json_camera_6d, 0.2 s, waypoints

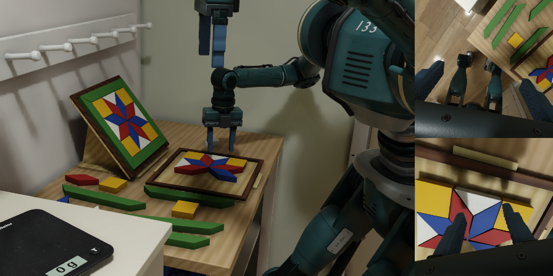R 40 28 1400, -4 94 35, 98 -3 19, 53. L 6 -153 859, -4 94 35, -20 -35 92, 110. Base. Camera 567, 4 -94 -35
{"right": {"position": [0.040, 0.028, 1.400], "rotation": [-0.187, -0.352, 0.917, 0.981, -0.027, 0.190], "gripper": 0.053}, "left": {"position": [0.006, -0.153, 0.859], "rotation": [-0.979, 0.031, -0.201, -0.199, -0.347, 0.916], "gripper": 0.110}, "base": [0.000, 0.000, 0.000]}

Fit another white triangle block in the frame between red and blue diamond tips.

{"right": {"position": [0.030, -0.011, 1.520], "rotation": [0.194, -0.339, 0.921, 0.980, 0.108, -0.167], "gripper": 0.053}, "left": {"position": [0.006, -0.153, 0.859], "rotation": [-0.979, 0.031, -0.201, -0.199, -0.347, 0.917], "gripper": 0.110}, "base": [0.000, 0.000, 0.000]}
